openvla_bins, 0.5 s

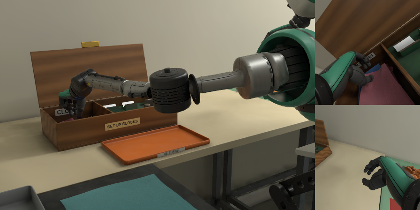R 460 -218 1461, -42 91 -2, -53 -22 82, 18, tips 15 31 124, 24 63 125, 6 63 125, -10 41 66, -21 39 60. L -289 37 1248, -15 85 50, 51 50 -70, 27, tips 15 -26 124, 24 -67 125, 6 -67 125, -10 -40 66, -22 -39 60. Base. Camera 434, -1 -96 -27

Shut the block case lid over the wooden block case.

128 128 128 128 128 128 48 128 128 128 128 128 128 128 128 128 128 128 128 128 128 128 125 126 132 137 127 133 70 128 128 128 128 128 128 128 128 128 128 128 128 128 128 128 128 128 128
